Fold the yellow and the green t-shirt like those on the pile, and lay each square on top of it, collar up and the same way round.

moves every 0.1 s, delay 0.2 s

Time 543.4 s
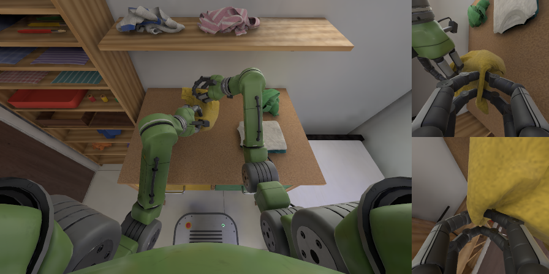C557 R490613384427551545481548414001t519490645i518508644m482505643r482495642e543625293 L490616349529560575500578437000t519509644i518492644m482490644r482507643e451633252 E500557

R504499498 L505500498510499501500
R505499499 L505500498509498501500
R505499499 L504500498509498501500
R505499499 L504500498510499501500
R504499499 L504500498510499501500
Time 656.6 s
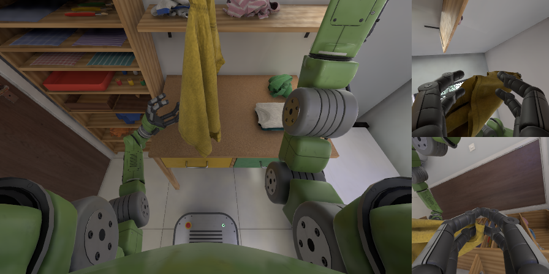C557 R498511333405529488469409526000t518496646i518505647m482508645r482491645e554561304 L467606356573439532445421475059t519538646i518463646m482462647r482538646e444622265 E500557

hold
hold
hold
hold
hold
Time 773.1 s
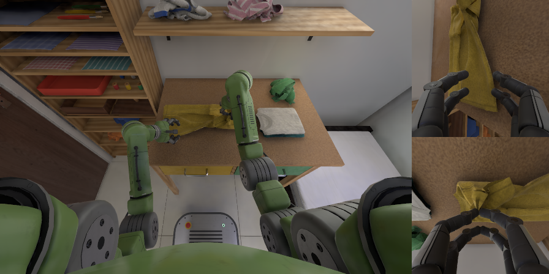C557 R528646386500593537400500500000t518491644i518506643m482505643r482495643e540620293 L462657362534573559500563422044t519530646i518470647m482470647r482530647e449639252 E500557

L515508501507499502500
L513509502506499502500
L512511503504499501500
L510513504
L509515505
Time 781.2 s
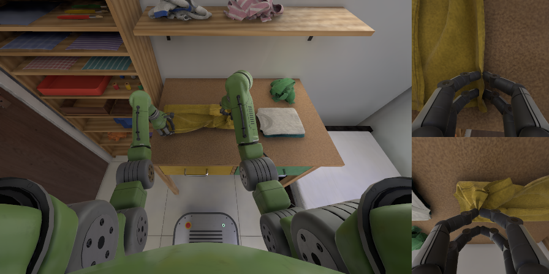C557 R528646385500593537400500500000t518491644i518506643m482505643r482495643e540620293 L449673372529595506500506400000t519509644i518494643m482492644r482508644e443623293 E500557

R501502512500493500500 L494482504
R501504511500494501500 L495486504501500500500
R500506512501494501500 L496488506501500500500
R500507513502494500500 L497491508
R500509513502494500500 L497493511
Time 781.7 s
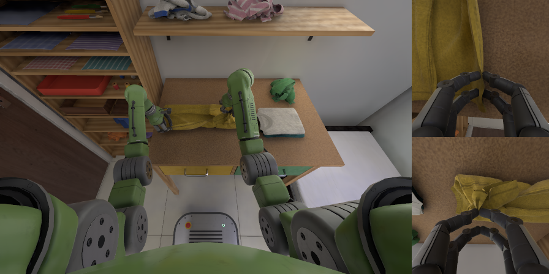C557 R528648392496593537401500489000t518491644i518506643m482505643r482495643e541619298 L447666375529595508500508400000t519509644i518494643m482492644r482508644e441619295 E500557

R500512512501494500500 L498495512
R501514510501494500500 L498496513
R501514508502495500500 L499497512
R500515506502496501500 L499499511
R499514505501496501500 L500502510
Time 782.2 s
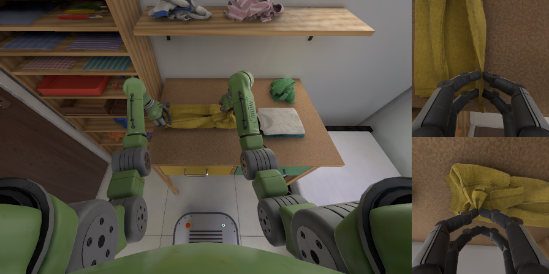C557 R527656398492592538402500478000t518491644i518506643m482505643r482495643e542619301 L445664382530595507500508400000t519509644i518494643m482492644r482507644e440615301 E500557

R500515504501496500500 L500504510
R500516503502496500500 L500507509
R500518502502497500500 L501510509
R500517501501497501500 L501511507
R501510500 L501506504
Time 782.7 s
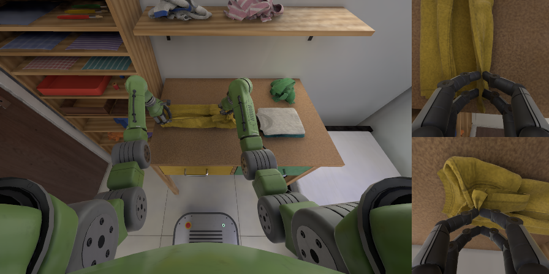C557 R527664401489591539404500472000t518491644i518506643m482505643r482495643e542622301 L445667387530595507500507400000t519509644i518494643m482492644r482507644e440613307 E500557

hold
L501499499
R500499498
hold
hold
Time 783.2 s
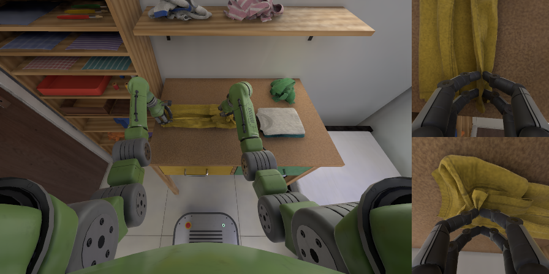C557 R527667401488591539404500471000t518491644i518506643m482505643r482495643e543623301 L445669389529595508500508400000t519509644i518494643m482492644r482507644e440614307 E500557

hold
R500500496 L500499494
R500501493t500518490i500475485m500477486r500524486 L500499489t500481490i500527484m500529483r500471483
R501501492t500514494i500481491m500482491r500518491 L501500488t500482491i500525485m500527484r500473484
R501501494t500512495i500484492m500485493r500515493 L501500491500500501500t500483491i500524486m500526485r500474485
R500499496t500507497i500490495m500491496r500510496 L501500497501500505500t500488494i500517491m500519490r500481490
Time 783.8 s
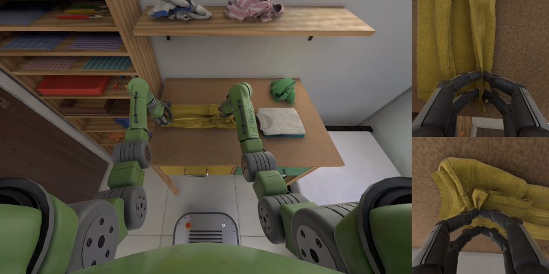C557 R527667399488591539404500471000t518491644i518506643m482505643r482495643e543624299 L445669386529595508500508400000t519509644i518494644m482492645r482507644e440616304 E500557

R500499497t500500499i500501500m500502501r500499500 L502501502502499510500t500498499i500503499m500504498r500496498
R500499497t500489502i500514503m500515503r500486503 L502500507503499509500t500508502i500490503m500491502r500509502
R501498496t500494502i500510503m500509503r500491503 L502500510503500505500t500507502m500492502
Rt500490502i500513502m500512502r500489502 L501499511503500503500t500512502i500485503m500486502r500515502
R500498497t500497500i500504500m500504500r500496500 L500499511503499503500t500503501i500494501m500495501r500505501
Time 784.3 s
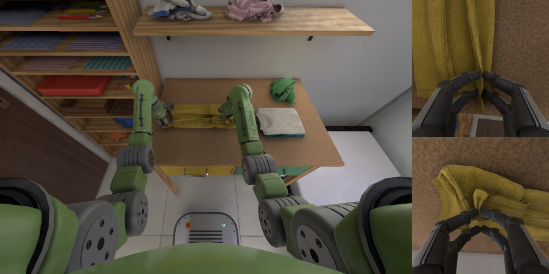C557 R527667398488591539404500471011t518485646i518512645m482512645r482488646e543625298 L446670387519598511500511401007t519513645i518490645m482489645r482511645e443617304 E500557

R500498496t500493500i500507500m500508500r500492500 L500499511503499503500t500506500i500493500m500493500r500507500
R500498496t500499500i500502500m500503500r500497500 L501499511503500503500r500503500
R500498497t500494500i500507500m500507500r500493500 L502499511503500503500t500503500m500497500
R500498497t500491500i500509500m500509500r500491500 L501499512503500503500
R501498497 L501499512503499503500
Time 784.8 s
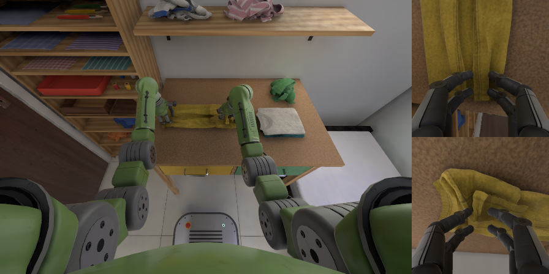C557 R527666397488591539404500471028t518478647i518522647m482522646r482478647e543625297 L446670394514598515500515401029t519523647i518478647m482478647r482522647e444615308 E500557

R501496496 L501496511504499502500t500502500i500499500m500498500r500502500
R501484495501499500500 L500484507506500500500
R502473493502499500500m500501500r500499500 L500471503507501498500t500502500i500498500m500498500r500503500
R503471493502499501500 L500469501507502498500i500498500
R504476494502498501500 L500474500506504499500t500501500i500498500m500498500
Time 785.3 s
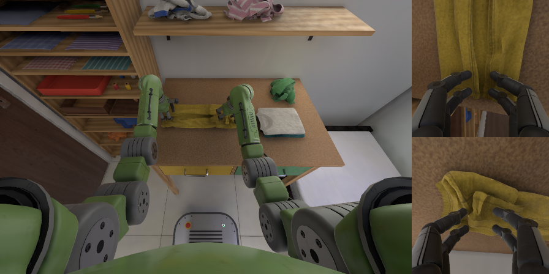C557 R527662395487591540405500470045t518469647i518530647m482530646r482470647e543625295 L446666400511597523500523403033t519525647i518476647m482476647r482524647e445614308 E500557

R505483496501497500500 L500481499504508503500t500501500r500501500
R505488498500497500500 L500485499502511507500t500501500i500499500r500501500
R506490499500497500500 L501488498501512509500t500501500i500499500
R506491498501497501500 L501488498501513509500t500501500i500499500m500499500r500501500
R507491497501497501500 L501489496501513509500i500499500
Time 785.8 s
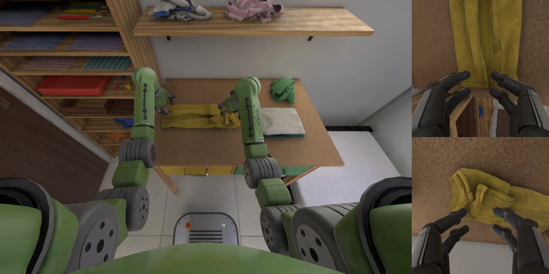C557 R529652393485590541406500466046t518469647i518531647m482531646r482469647e545623295 L446655400510595529486530406036t519526647i518474647m482474647r482526647e445613307 E500557

R507491497501497500500 L500489495501513509500t500501500i500499500m500499500r500501500
R507492497500497500500 L500490493501513509500t500501500i500499500r500501500
R507493498500497500500 L500490493501513509500t500501500i500499500m500499500r500501500
R508493498501497500500 L500492493500513509500t500501500i500499500r500501500
R508493498501497500500 L500492493500513510500t500501500i500499500m500499500r500501500
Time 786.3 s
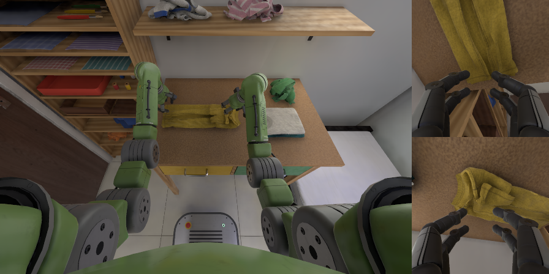C557 R533648392482589541408500461046t518469647i518531647m482531646r482469647e547622295 L446649398501596529459527413039t519527647i518473647m482473647r482527647e448613306 E500557

R509494498500497501500 L500493491501513509500i500499500r500501500
R510495499500497501500 L500493490501513509500t500501500i500499500m500498500r500502500
R510496498501497500500 L500494489501513509500i500499500r500501500
R509496498501497500500 L500494489501513509500t500501500i500498500r500501500
R510496499501497500500 L500496487501513509500i500499500r500501500
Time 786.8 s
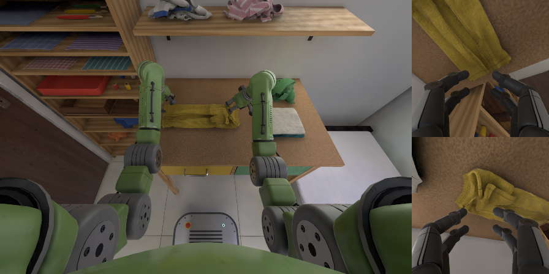C557 R537645392479589541410500456046t518469647i518531647m482531646r482469647e549621295 L445646394492595532435519426041t519529647i518471647m482471647r482529647e450616302 E500557

R511496500501497500500 L499496486501513510500t500501500i500499500m500499500
R512497500500497500500 L500497485501513510500r500501500
R512498500500497501500 L500498485500513509500t500501500i500499500r500501500
R512498500501497501500 L499499484500513509500t500501500r500501500
R512498500501497500500 L499498484501512508500
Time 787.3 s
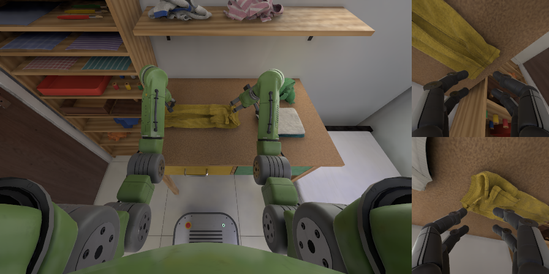C557 R543644392477588541413500451046t518469647i518531647m482531646r482469647e552620296 L445644388485592536417508445044t519530647i518470647m482470647r482530647e452621295 E500557

R507498500 L500499489501507505500
R503499499
L499500499
hold
hold
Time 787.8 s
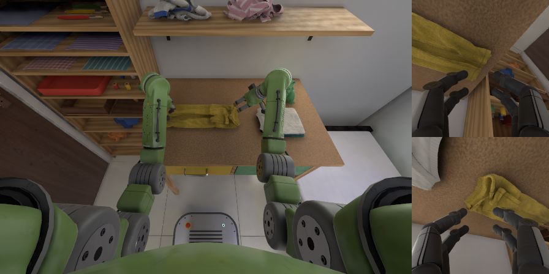C557 R547643393475588541415500448046t518469647i518531647m482531646r482469647e554620297 L444644383481590540410500457045t519531647i518470647m482470647r482531647e452625291 E500557

hold
R499499498
R499499498
hold
hold
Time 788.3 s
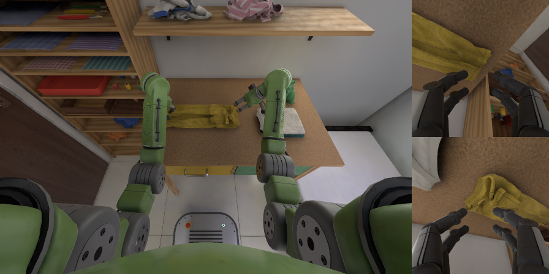C557 R547643393475588541415500448046t518469647i518531647m482531646r482469647e554620297 L444644383481590539410500456045t519531647i518470647m482470647r482531647e452625291 E500557

R499500493500501500500 L515501489500506500500
R499502488501502500500i500501500m500501500r500499500 L530503479501512500500i500499500m500499500r500501500
R499502485501503500500 L536503474501515500500
R499502485501503501500 L536502474501515500500
R499503486500503501500 L536503474501515500500
R499504487500503500500 L536504476501515499500t500501500
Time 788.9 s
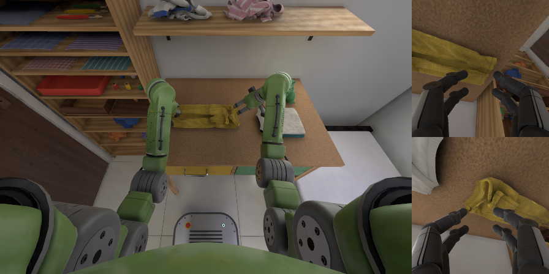C557 R546644388476587543413500451046t518469647i518531647m482531646r482469647e553623291 L456645375488589543404500472046t519531647i518469647m482469647r482531647e455629281 E500557

R498504487500503500500 L536504476501515499500
R498504487501503500500 L535504475501515499500
R499503487501503500500 L535504475501515499500
R499503486500503500500t500499500 L536503475501515499500i500499500m500499500
R498503486500503500500 L536503475501515499500
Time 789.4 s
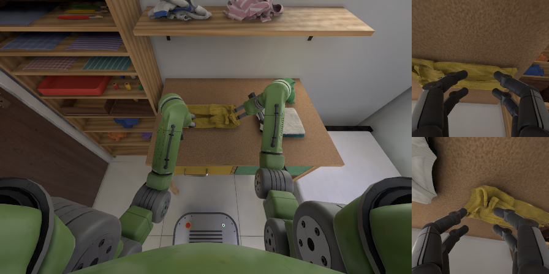C557 R546647382478587545410500456046t518469647i518531647m482531646r482469647e552627284 L475647363500588547400501499047t519532647i518469647m482469647r482531647e456633270 E500557

R498503486500503500500 L536504476500515500500
R499503487501503501500 L535504476500515500500
R499504487501503501500i500501500m500501500r500499500 L535503476501515499500t500501500r500501500
R499504486500503500500 L535504475501515499500
R498503486500503500500 L535504475501515499500
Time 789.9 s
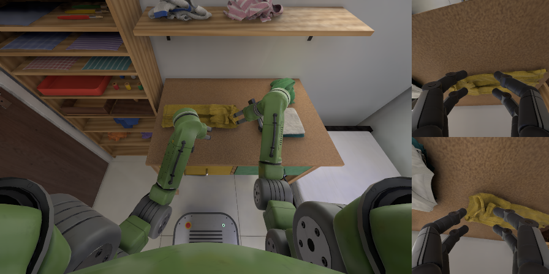C557 R545649375480586547408500461047t518468647i518531647m482531646r482469647e551630276 L495649350513588547403501526048t519532647i518468647m482468647r482531647e457635262 E500557

R498503486500503500500 L535504475501515499500
R498503486500503500500t500499500 L535503476501515499500i500499500m500499500
R499503486501503500500 L535503476501515499500
R499504487501503500500 L535503476501515499500
R499504487500503500500 L536503476501515499500
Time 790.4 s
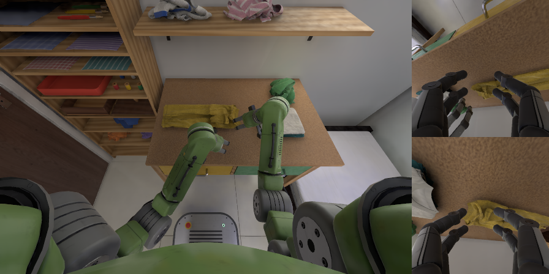C557 R545651368483586549406500467049t518467647i518532647m482532646r482468647e550632269 L516651336527586543415501553049t519532647i518468647m482468647r482532647e457636258 E500557

R498503486500503501500i500501500m500501500r500499500 L535503476501515499500r500501500
R498503486501503501500 L535503476501515499500
R498503487501503500500 L533503477500514500500
R499502492 L520502486500509500500
L507501495
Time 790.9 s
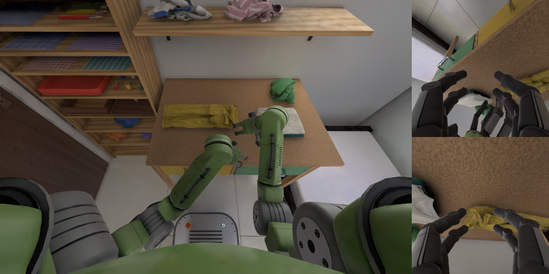C557 R544653361485585551404500473049t518467647i518533647m482533646r482467647e549634261 L535653324538585535432500573049t519532647i518467647m482467647r482533647e460637258 E500557

L500500499500501499500
hold
hold
hold
L499499498
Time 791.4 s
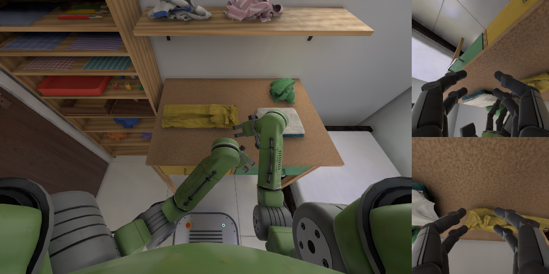C557 R544653360486585551404500473049t518467647i518533647m482533646r482467647e549634260 L537653323540585534435500576049t519532647i518467647m482467647r482533647e461637258 E500557

hold
hold
hold
B502498502
B509493507
L500500500 B519485514
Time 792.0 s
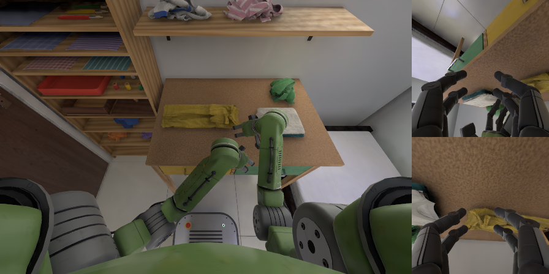C557 R544653361486585551404500473049t518467647i518533647m482533646r482467647e549634260 L537653323540585534435500576049t519532647i518467647m482467647r482533647e461637258 E500557

B530478522
B539472528
B546467533
B551463537
B553462539
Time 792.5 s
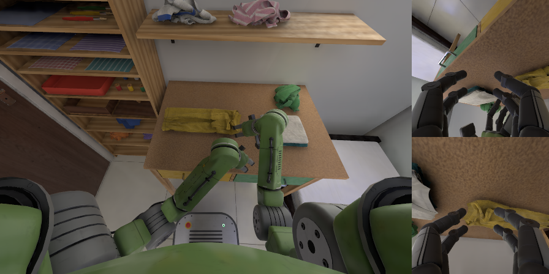C557 R544653361486585551404500473049t518467647i518533647m482533646r482467647e551635265 L537653323540585534435500576049t519532647i518467647m482467647r482533647e462637261 E500557

B553462539
B550463537
B546466534
B540471529
B532477523
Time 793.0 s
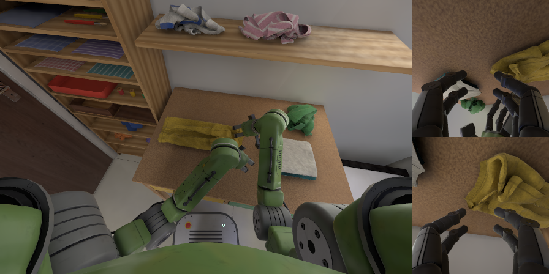C557 R544653360486585550404500473049t518467647i518533647m482533646r482467647e548634259 L537653323540585534435500576049t519532647i518467647m482467647r482533647e460637257 E500557

B522484516
B511492509
hold
hold
hold
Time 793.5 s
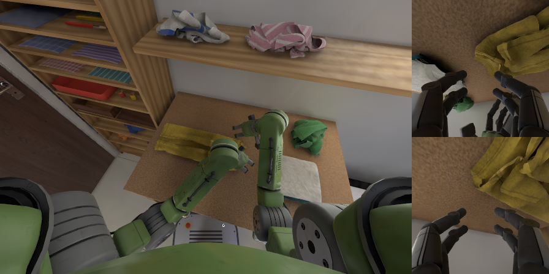C557 R543653359485585550404500473049t518467647i518533647m482533646r482467647e548634258 L536653322540585534435500576049t519532647i518467647m482467647r482533647e459637256 E500557

hold
hold
hold
hold
hold
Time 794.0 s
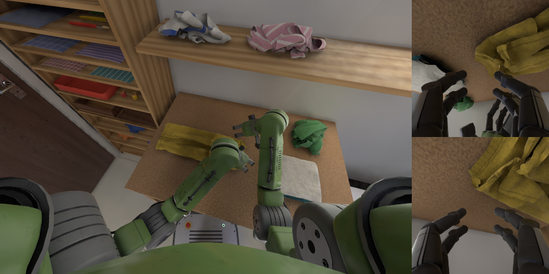C557 R544653360486585550404500473049t518467647i518533647m482533646r482467647e548634260 L537653323540585534435500576049t519532647i518467647m482467647r482533647e460637258 E500557

hold
hold
R500507499500502500500 L499507499
R499515498500503500500t500501500i500499500m500499500r500501500 L499514498500499500500t500499500i500501500m500501500r500499500
R499518497500504500500 L499517497
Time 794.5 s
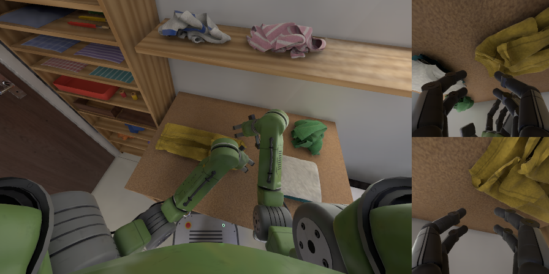C557 R544653361486585551404500473049t518467647i518533647m482533646r482467647e549635260 L537653323540585534435500576049t519532647i518467647m482467647r482533647e460637258 E500557

R499516497500504500500i500498500m500498500r500502500 L499517496500498500500
R499517497500504500500t500504499i500495499m500495499r500506499 L499517497i500501500r500499500
R499518497500504500500t500501500i500499500m500499500r500501500 L499518498
R499518498500503500500 L499517499501499500500
R500518499500502500500 L499518499
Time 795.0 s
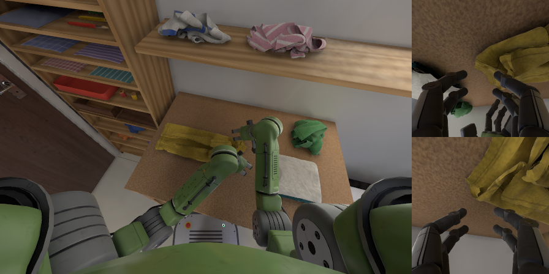C557 R544663360489585551402500480044t518470646i518530646m482530646r482471646e548637256 L537663322539585535433500574048t519532647i518468647m482468647r482532647e457640255 E500557

R500517499 L499517498
R500516499 L499516498
R499509499 L499510499
R499503499
L500500499
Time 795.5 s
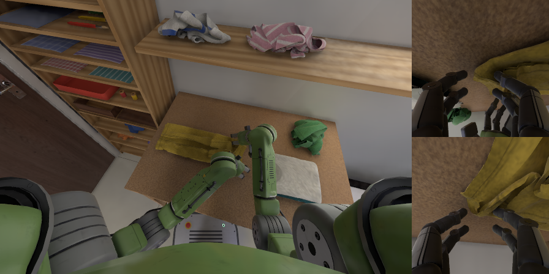C557 R544672360490585551402500482045t518469647i518531646m482531646r482469647e548639253 L536672322538585536432500573047t519532647i518469647m482468647r482532647e455641253 E500557

R500500499t500503500i500498500m500498500r500503500 Lt500497500i500503500m500503500r500497500
Rt500504499i500495499m500495499r500506499 Lt500496499i500505499m500505499r500495499
Rt500502500i500498500m500498500r500502500 Lt500491498i500513497m500513497r500487497
Rt500504499i500495499m500495499r500505499 Lt500498500i500503500m500503500r500498500
Rt500508498i500489498m500490498r500510498 Lt500494499i500508498m500508498r500492498
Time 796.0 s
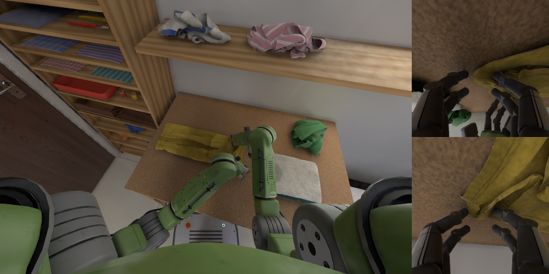C557 R544672360490585551402499482040t518472646i518529646m482528646r482473646e548639253 L537672322538585536432499573037t518527646i518474646m482474646r482526646e455642253 E500557

Rt500514496i500479494m500481494r500519494 Lt500500501i500498501m500498501r500502501
Rt500519494i500471490m500473490r500527490 Lt500497500i500504500m500504500r500496500
Rt500518494i500475490m500476491r500524490 Lt500491498i500513497m500513497r500487497
Rt500509498i500489497m500490498r500510497 Lt500500501i500499501m500499501r500501501
Rt500504500i500496500m500497501r500503501 Lt500494499i500507499m500507499r500494499
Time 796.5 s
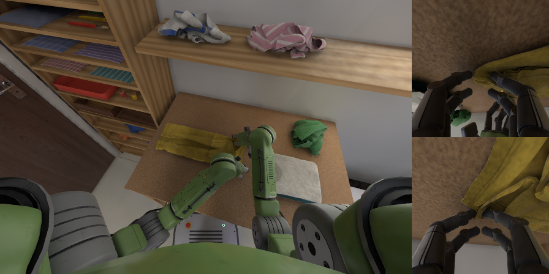C557 R544672360490585551402500482001t518490642i518507640m482506640r482495640e548639253 L537672322538585536432500573019t518520645i518485644m482484644r482516644e455642253 E500557

Rt500502501i500498501m500500502r500501502 Lt500489497i500512496m500513496r500488496
Rt500500501i500501502m500502502r500498502 Lt500487496i500517494m500517494r500483494
Rt500495502i500507503m500508503r500492503 Lt500492498i500510497m500510497r500490497
Rt500492503i500511504m500511504r500488504 Lt500498500i500502500m500501500r500498501
Rt500492502i500511503m500510503r500489503 Lt500499501i500500501m500499502r500501502
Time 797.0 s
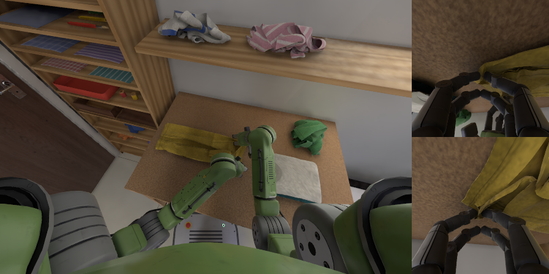C557 R544672360491585551402500482006t518488645i518510644m482509644r482491644e548639253 L537672322538585536432500573003t518512644i518493642m482494642r482507642e455642253 E500557

Rt500496501i500509503 Lt500500501i500499501m500498502r500502502
Ri500507502 Lt500501501i500498502m500497502r500503502
Ri500506502r500499500
Rt500503500i500501501m500498500r500503500 Lt500501501i500498501m500498501r500502501
Rt500505498i500494498m500493498r500507498 Lt500501501i500498501m500497501r500503501
Rt500510497i500485495m500485495r500515495 Lt500503501i500495501m500495501r500505501
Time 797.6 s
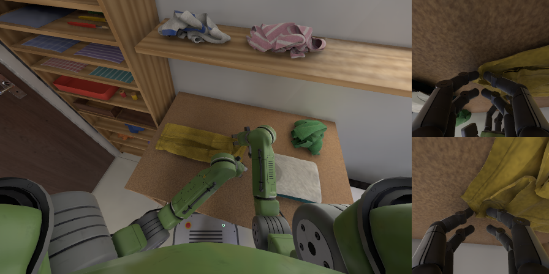C557 R544672360490585551402500482021t518481647i518519647m482518647r482481647e548639253 L537672322538585536432500573007t518512645i518490645m482490645r482510645e455642254 E500557

Rt500512495i500481493m500482493r500518493 Lt500504501i500494501m500494501r500506501
Rt500508498i500488496m500489496r500511496 Lt500504501m500495501
Rt500503500i500495499m500498500r500502500 Lt500503501
Rm500498500 Lt500499500i500502500m500502500r500498500
Lt500496499i500508498m500508498r500492498
